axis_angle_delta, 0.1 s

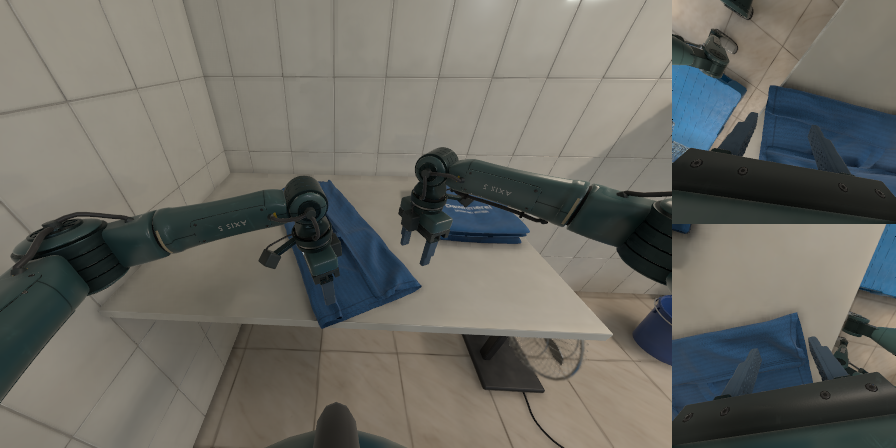R 543 -186 916, 1 0 -100, -92 -38 -1, 65. L 450 27 903, 3 -10 -99, 93 36 -1, 69. Base. Head 0 36. Camera 117 0 1301, 81 0 -59, 0 -100 0

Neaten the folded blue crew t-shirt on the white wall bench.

right position: -0.4 0.3 -0.8; rotation: 1.00 0.00 0.00 0.5; gripper: 6.0
left position: -0.2 -0.2 -0.8; rotation: 0.71 -0.71 0.00 1.4; gripper: 6.5
head: 0.1 0.0
